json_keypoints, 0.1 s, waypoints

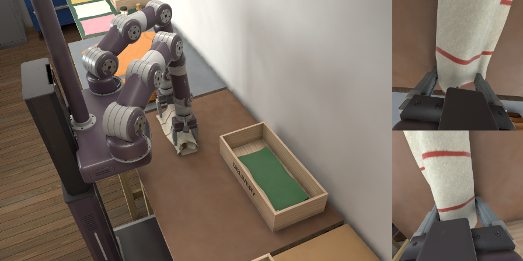R 319 73 833, -4 0 -100, 100 -6 -4, 82. L 327 308 816, 0 0 -100, -100 7 0, 86. Base. Camera -11 -1060 1923, 24 71 -66, 93 -37 -6
{"right": {"points": [323.9, 72.4, 953.2, 268.1, 76.1, 835.4, 369.8, 69.4, 831.2]}, "left": {"points": [326.9, 308.4, 936.2, 274.2, 312.1, 816.1, 380.2, 304.5, 816.3]}, "base": [0.0, 0.0, 0.000]}

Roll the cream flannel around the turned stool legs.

{"right": {"points": [325.4, 72.0, 951.2, 269.1, 75.8, 833.7, 370.7, 69.2, 829.0]}, "left": {"points": [328.1, 308.2, 936.0, 274.5, 312.4, 816.3, 380.5, 304.8, 815.8]}, "base": [-0.4, 0.0, 0.000]}
